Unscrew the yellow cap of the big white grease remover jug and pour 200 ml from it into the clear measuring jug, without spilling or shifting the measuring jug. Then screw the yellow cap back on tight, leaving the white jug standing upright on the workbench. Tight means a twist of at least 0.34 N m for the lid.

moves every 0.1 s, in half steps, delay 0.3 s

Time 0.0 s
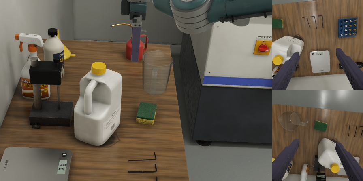C534 R534642581500600500502500400080e579558604 L507641498500600500502500400080e534587450

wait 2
Re503514502
Re511522504
R497502498500498500464 L500500500500502500500
R486508492502488504500 L499498497500512500500
R473514487507478508500e501594498 L499496495500526500500
R459524479509468512500e496632484 L499496490500538500500
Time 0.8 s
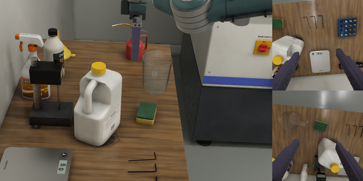C534 R534642581500600500502500400080e580562604 L507641498500600500502500400080e534587450

R444530473512460516500e479616472 L497494489500548500500
R437536466515452518500 L497492489500558500500
R427538458521442519500 L496490486500568500500
R424540452525436521500 L496490484500574500500
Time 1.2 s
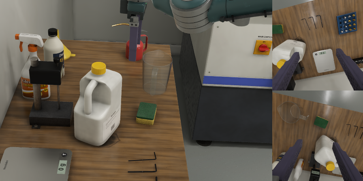C534 R527646577493600503521505402057e579585602 L507640497500600500480500402080e533586448

R427538451528434520500 L496488484500578500500
R434534455531434518500 L497488485500580500500
R439530454534436517500 L498490483500580500500
R444526452538436517500 L497490482500578500500
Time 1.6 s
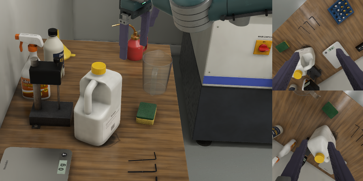C534 R512654568475596512559525423044e570599592 L506638494500600500434500425080e532583445

R451524453539438516500 L496490484500578500500
R458520453543442513500 L496490484500578500500
R465516452547444511500 L496488484500580500500
R471512454550446510500 L497488485500578500500
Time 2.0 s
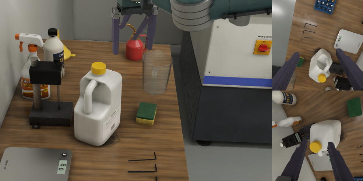C534 R499660557456587521581548468044e563606584 L505635490500600500403500474080e532581441

R476508454552448509500 L497490485500578500500
R480504454555450508500 L497490485500578500500e498484487
R487500454558454508500 L497490482500580500500e499484486
R495498453560458504500 L496490484500580500500e499484486
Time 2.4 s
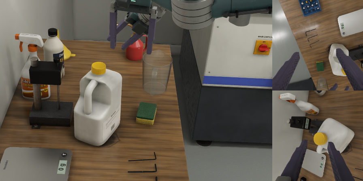C534 R491664547439574528580557522044e558610574 L505633487500600500405500533080e532579438

R501494454561460502500 L496490484500578500500
R506490453563462503500 L497488485500578500500
R510488455561468502500 L497488485500578500500
R510488462552474502500 L497490482500580500500
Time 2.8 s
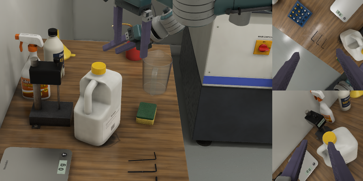C534 R489664537425557534561539569044e553613564 L504631483500600500440500580080e532575435

R509490473538482501500 L496490484500580500500
R506496485522490501500 L496490484500576500500
L497490485500574500500
L498490487500566500500
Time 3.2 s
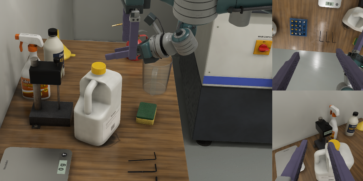C534 R491661528416540537542506590044e552614555 L503628479500600500495500600080e532574432

R500500500 L498494492500548500500
L499496495500528500500
hold
hold
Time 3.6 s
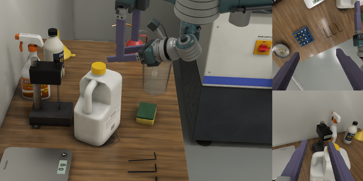C534 R491661527415537537540500592044e552614554 L502626476500600500544500590080e532573430

hold
R500502500 L500504500
R500510500e498506499 L500512500e501506498
R500524500e498520499 L500524500e501518498
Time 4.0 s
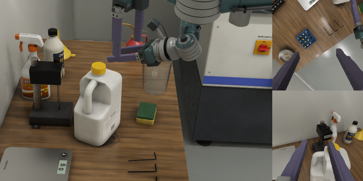C534 R491661527415537537540500592044e552614554 L502626476500600500551500586080e533572430

R500536500e498534499 L500534500e500534500
R500544500e501542498 L500544500e500542500
R500554500e503546495 L500554500e500548500
R500548500e502544497 L500548500e500546500
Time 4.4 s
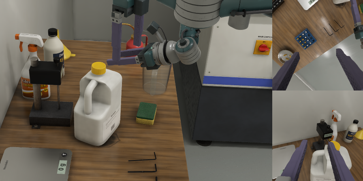C534 R491666527415538537540500592044e552618554 L502631476500600500551500586080e533576430

R501542498e500542500 L500542500e500542500
R500540500e499542502 L500540500e500542500
R500540500e499542502 L500540500e500542500
R500544500e500542500 L500544500e500544500
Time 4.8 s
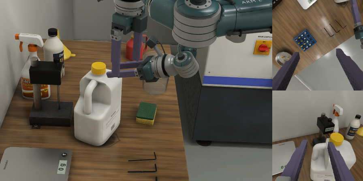C534 R491676527415537537540500592044e552628553 L502641476500600500551500586080e533586430

R500544500e501542498 L500544500e500544500
R500538500e500540500 L500538500e500540500
R500536500e499540502 L500536500e500538500
R500540500e499540502 L500540500e501540498
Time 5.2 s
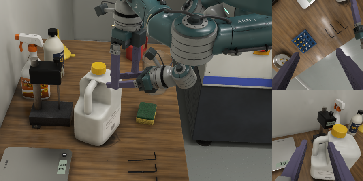C534 R491686527415537537540500592044e552637553 L502651476500600500551500586080e533596430

R500542500e500542500 L500542500e501540498
R500542500e500542500 L500544500e500542500
R500540500e500542500 L500540500e500542500
R500532500e498538503 L500532500e500536500
